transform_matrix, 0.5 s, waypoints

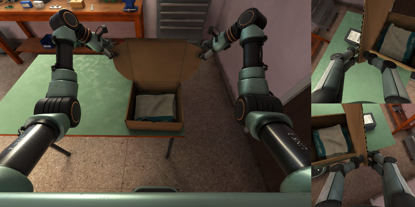R 721 -215 314, 33 52 -79, 94 -29 20, 0, tips 0 -5 142, 12 8 145, -12 9 145. L 729 204 315, 38 -49 -78, -90 -38 -21, 0, tips 0 8 144, 12 -8 146, -12 -9 146. Base. Head 0 54. Camera 129 0 732, 58 0 -81, 0 -100 0
right matrix: 0.123 0.936 0.331 0.721 0.806 -0.289 0.516 -0.215 0.578 0.203 -0.790 0.314; gripper: 0.000; thumb: 0.000 -0.005 0.142; index: 0.012 0.008 0.145; middle: -0.012 0.009 0.145
left matrix: 0.197 -0.902 0.384 0.729 -0.787 -0.379 -0.486 0.204 0.584 -0.206 -0.785 0.315; gripper: 0.000; thumb: 0.000 0.008 0.144; index: 0.012 -0.008 0.146; middle: -0.012 -0.009 0.146
base: 0.000 0.000 0.000
head: 0.001 0.949

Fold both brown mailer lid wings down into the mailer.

right matrix: 0.196 0.921 0.338 0.720 0.782 -0.355 0.513 -0.215 0.592 0.164 -0.789 0.313; thumb: 0.000 0.017 0.128; index: 0.012 -0.012 0.134; middle: -0.012 -0.010 0.135
left matrix: 0.261 -0.887 0.381 0.728 -0.760 -0.432 -0.486 0.204 0.595 -0.162 -0.787 0.314; thumb: 0.000 0.004 0.142; index: 0.012 -0.005 0.145; middle: -0.012 -0.007 0.145
